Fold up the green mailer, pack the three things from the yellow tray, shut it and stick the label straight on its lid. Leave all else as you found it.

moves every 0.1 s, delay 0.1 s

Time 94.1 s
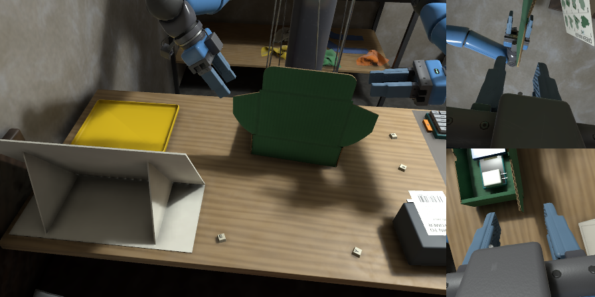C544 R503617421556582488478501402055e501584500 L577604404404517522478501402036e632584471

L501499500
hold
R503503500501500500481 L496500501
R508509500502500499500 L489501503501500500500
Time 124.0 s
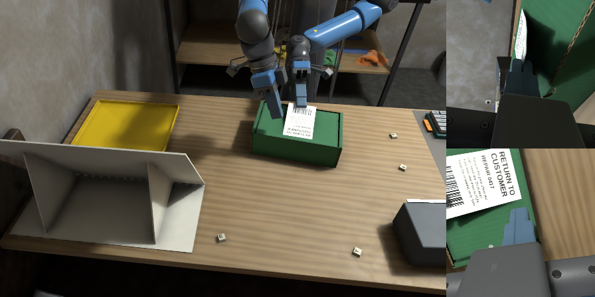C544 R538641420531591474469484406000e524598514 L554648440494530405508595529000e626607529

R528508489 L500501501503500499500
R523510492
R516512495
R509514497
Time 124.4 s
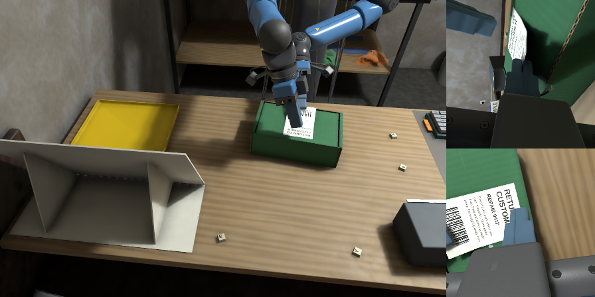C544 R548645416531591474469484406000e527596511 L554649440494534406509594533000e626607529

R503514499
R501511500
R500508501
R500505500
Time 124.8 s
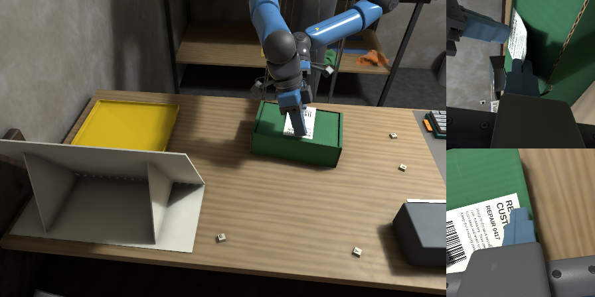C544 R550651416531591474469484406000e528596511 L554649440494534406509594533000e626607529

hold
hold
L500499501501500500514
L500498501
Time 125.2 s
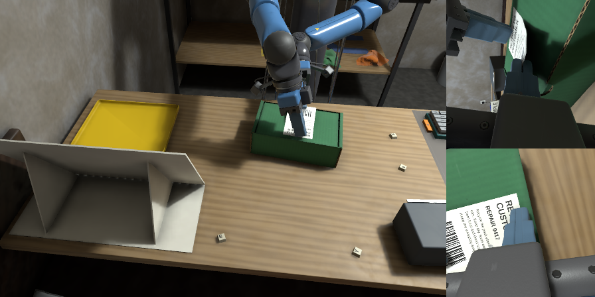C544 R550651416531591474469484406000e528596511 L554649440494534406509594533000e626607529

L501496502
L501496503
L503497509502500499500
L505498513504500499500
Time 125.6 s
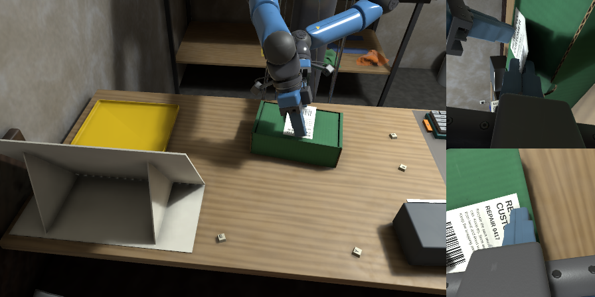C544 R550651416531591474469484406000e528596511 L554648440494534406509594534013e627607529

L512501516506500498500
L519504518508501498500
L524511514509503499500
L524517507509506501500
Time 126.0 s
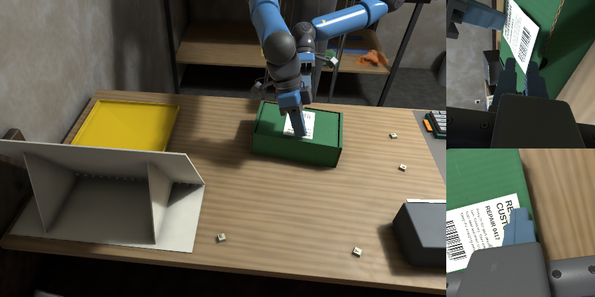C544 R550651416531591474469484406000e528596511 L560648449494544410512589543014e637607534

L520518498506507502500
R501504501 L513515492503507503500
R501504504 L505510492502507504500
R503504509 L502505495501506504500
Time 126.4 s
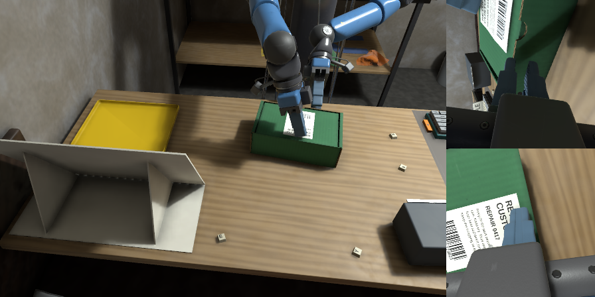C544 R550651416531591474469484407000e528596511 L567655448485550415513586549014e642606539

R505504516 L500501498500504502500
R506505522
R507505525
R507505525
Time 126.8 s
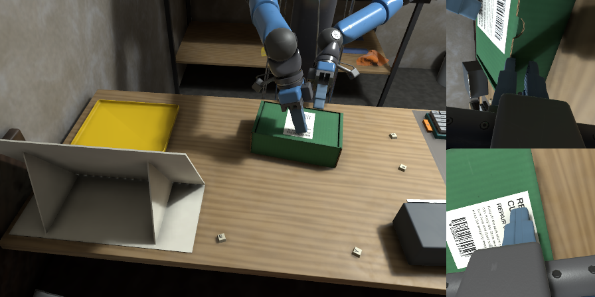C544 R552651421531591472468482407000e528600518 L568656447477550416513587548014e644606541

R507505525
R507505525
R507505525
R506505524
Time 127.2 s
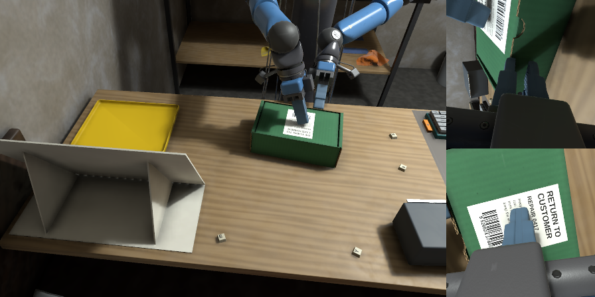C544 R555651431531591472468482407000e528603528 L568656447477550416513587548014e644606541

R506505522
R505505519
R503505512
hold
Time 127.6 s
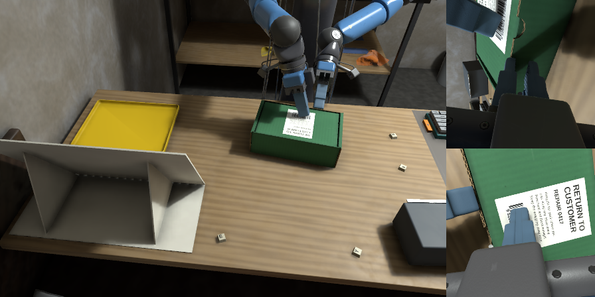C544 R556652437531591472468482407000e528605533 L568656447477550416513587548014e644606541

R501504504
hold
R501502504502500500540 L500500499500500500526
R500495504502500500540 L503495502
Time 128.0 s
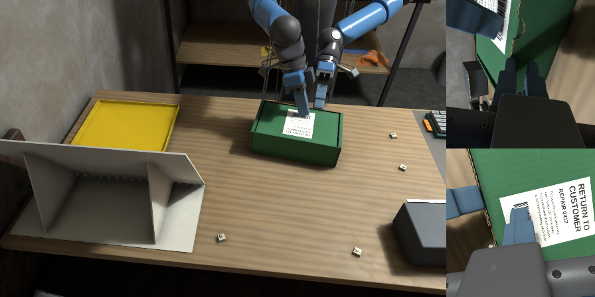C544 R557652438531591472468483407000e528605533 L568656447477550417513586548014e644606541

R497487504501500500540 L508489505
R486476506500500500540 L517482506
R473473512500500500540 L527477506501500500500
R462475517500500499531 L535476502
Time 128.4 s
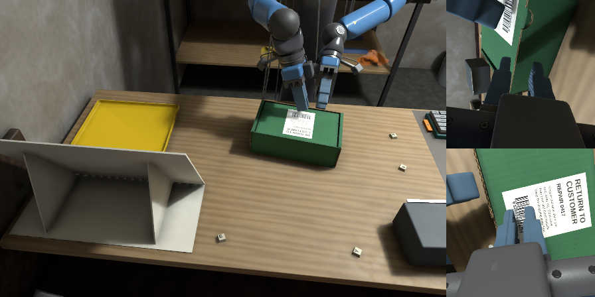C544 R552645441531591473468483407026e527605536 L573650449477551417513586549039e650604547

R454480520 L540476498501499500500
R450482521 L542477496501499499500
R451483520 L541479495501500499500
R460487516 L534483495501500499500
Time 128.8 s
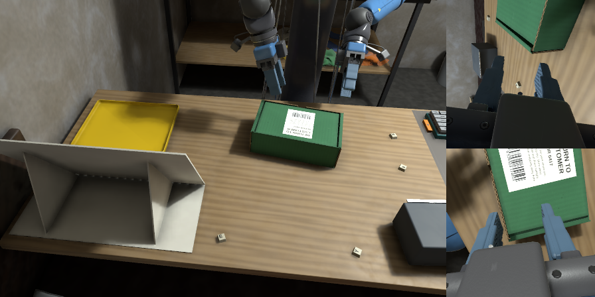C544 R532635449532591473468484407050e523606541 L591640449478553418514585551040e652599562

R471491512 L525487496
R485495506 L514494498
L504498499500500500500
R500500499
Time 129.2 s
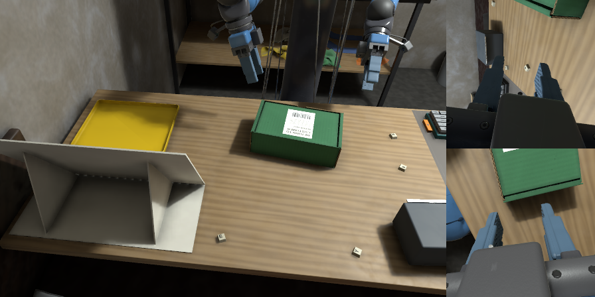C544 R522632453532591473468484407050e522606542 L600635448478553418514585551040e648598567

L500500500
hold
hold
hold
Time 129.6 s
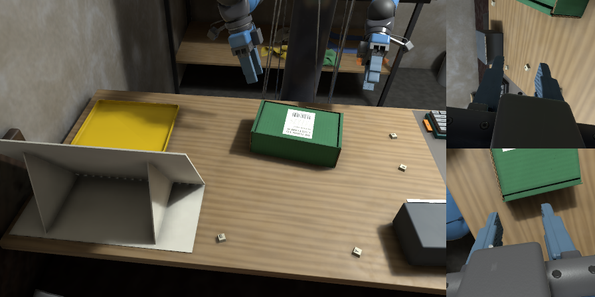C544 R522632453532591474468484407050e522606541 L600635447478553418514585551040e648598567

hold
hold
hold
hold
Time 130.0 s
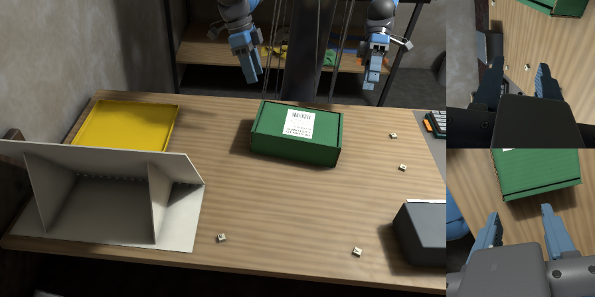C544 R522632453532591473468484407050e522606541 L600635448478553418514585551040e648598567

hold
hold
hold
hold
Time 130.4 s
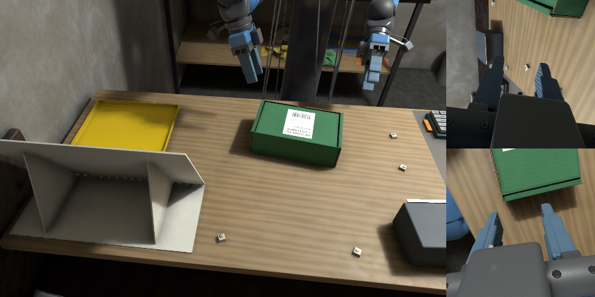C544 R522632453532591473468484407050e522606541 L600635447478553418514585552040e648598567

done
